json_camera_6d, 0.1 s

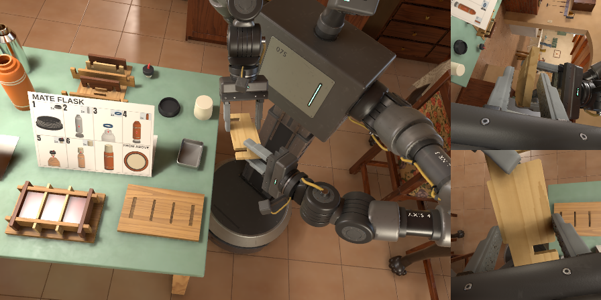R 44 -63 895, 1 88 48, -99 8 -12, 65. L 55 0 847, -68 -55 48, 7 -71 -70, 32. Camera 1286, 14 -49 -86
{"right": {"position": [0.044, -0.063, 0.895], "rotation": [0.138, 0.471, -0.871, -0.990, 0.075, -0.116], "gripper": 0.065}, "left": {"position": [0.055, 0.000, 0.847], "rotation": [-0.729, 0.445, -0.521, 0.071, -0.707, -0.703], "gripper": 0.032}}

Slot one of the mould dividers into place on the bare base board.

{"right": {"position": [0.044, -0.063, 0.895], "rotation": [0.138, 0.471, -0.871, -0.990, 0.075, -0.116], "gripper": 0.055}, "left": {"position": [0.055, 0.000, 0.847], "rotation": [-0.728, 0.445, -0.522, 0.072, -0.708, -0.703], "gripper": 0.000}}
